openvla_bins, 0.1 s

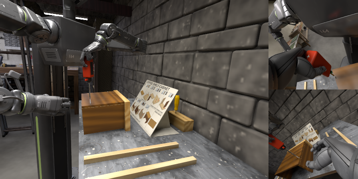R -276 40 556, -11 3 99, 98 17 11, 30, tips 12 18 104, 18 61 105, 3 61 106, -10 62 102, -23 63 92. L -225 -123 746, -7 97 24, 78 -9 61, 31, tips 34 -19 103, 16 -67 105, 4 -58 104, -9 -36 47, -18 -35 42. Base. Camera 406, 5 -98 -19

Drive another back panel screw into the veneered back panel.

128 128 128 128 128 128 94 128 128 128 128 128 128 128 128 128 128 128 128 128 128 128 128 128 128 128 128 128 50 128 128 128 128 128 128 128 128 128 128 128 128 128 128 128 128 128 128
